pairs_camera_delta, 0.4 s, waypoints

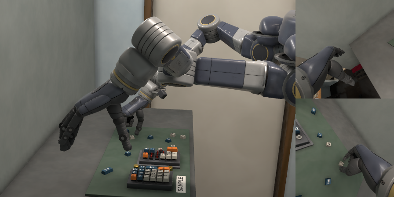R -61 129 1509, -2 96 30, -94 8 -33, 12, tips 15 28 125, 15 66 125, 6 44 74, -10 40 66, -22 39 60. L -99 88 786, -2 95 30, 99 5 -11, 96, tips 15 12 123, 21 -106 124, 4 -106 125, -13 -107 122, -28 -104 102. Base. Camera 607, 2 -95 -30

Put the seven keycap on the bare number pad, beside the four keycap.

R: position x=+0 y=+9 z=+3 rotation rx=+0.0 ry=+0.0 rz=+0.1 grip=-10 thumb thumb_x=+0 thumb_y=+6 thumb_z=+0 index index_x=+0 index_y=-8 index_z=+0 middle middle_x=+0 middle_y=+0 middle_z=+0 ring ring_x=+0 ring_y=+0 ring_z=+0 little little_x=+0 little_y=+0 little_z=+0 | base forward=+0 left=+0 turn_left=+0.0
